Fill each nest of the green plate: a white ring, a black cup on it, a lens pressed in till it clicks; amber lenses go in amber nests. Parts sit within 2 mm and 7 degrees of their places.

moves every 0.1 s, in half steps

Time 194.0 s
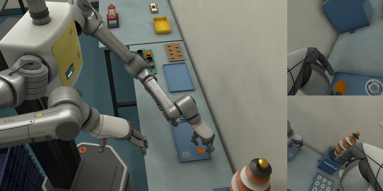C545 R478668366505600500600495501104t509490633i525612635m507613635r489613631e371610331 L558769430504600497425505566024t515478623i517421623m506453580r489457571e484718520

L498498504
hold
hold
L500516504
L500532504
L498532504
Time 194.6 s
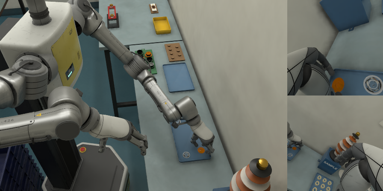C545 R478668366505600500600495501104t509490633i525612635m507613635r489613631e371610331 L558773431504600497425505566024t515478623i517421623m506453580r489457571e483719519

L499520502
L499510502
L498502504
hold
hold
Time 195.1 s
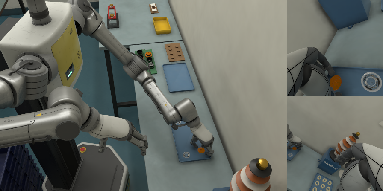C545 R478668366505600500600495501104t509490633i525612635m507613635r489613631e371610331 L558776431504600497425505566024t515478623i517421623m506453580r489457571e482719518

Lt500498499i500501500
Lt501495499i500505500
Lt501495500
Lt501496500i501505500
Lt501496500i501505500
Lt501496500
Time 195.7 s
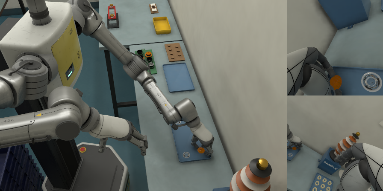C545 R478668366505600500600495501104t509490633i525612635m507613635r489613631e371610331 L558776431504600497425505566016t516472622i518426624m506453580r489457571e482719518

Lt500498499i500502499m500500499
Lm500500497r500500497
Lm500500496
L499492502t500497500i500503500r500500497
L499486502m500500497r500499497
L499476502
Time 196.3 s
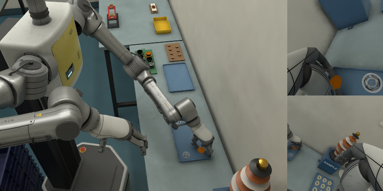C545 R478668366505600500600495501104t509490633i525612635m507613635r489613631e371610331 L558774431504600497425505566016t516472622i517426624m506453576r489456567e483719519

L498474504
L498480504
hold
hold
L497498501
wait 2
